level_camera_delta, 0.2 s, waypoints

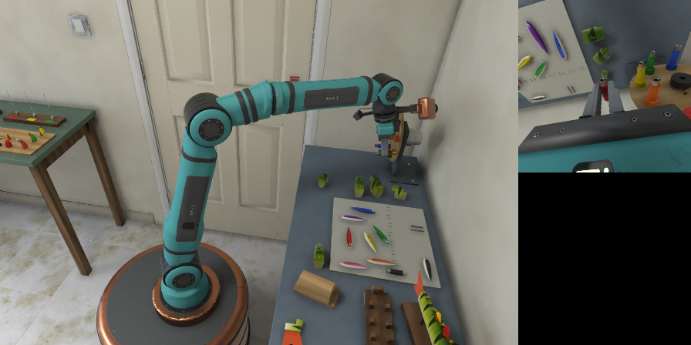R 432 680 1010, 21 98 -3, 18 -1 98, 13. Base. Camera 875, 0 61 79, 100 0 0

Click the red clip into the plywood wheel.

R502461579500501502487 B500500500
